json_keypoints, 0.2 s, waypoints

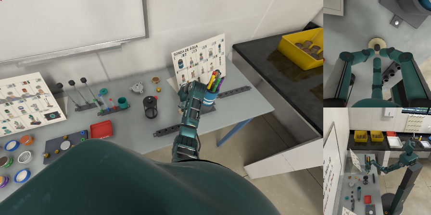R 523 265 886, 0 0 -100, -51 -86 0, 13, tips 0 -15 152, 13 7 152, -13 7 152. Base. Head 43 57. Camera 82 47 1593, 40 37 -84, 68 -74 0
{"arm": {"points": [522.8, 264.9, 1005.8, 531.1, 278.9, 885.8, 514.5, 250.8, 885.8], "thumb": [0.0, -15.0, 152.1], "index": [12.5, 7.2, 152.2], "middle": [-12.5, 7.2, 152.5]}, "base": [0.0, 0.0, 0.000], "head": [0.743, 0.999]}

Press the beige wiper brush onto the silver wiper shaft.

{"arm": {"points": [521.1, 264.2, 994.0, 529.1, 278.1, 874.0, 512.9, 250.0, 874.1], "thumb": [0.0, -14.4, 152.0], "index": [12.5, 7.5, 152.2], "middle": [-11.8, 6.9, 152.3]}}
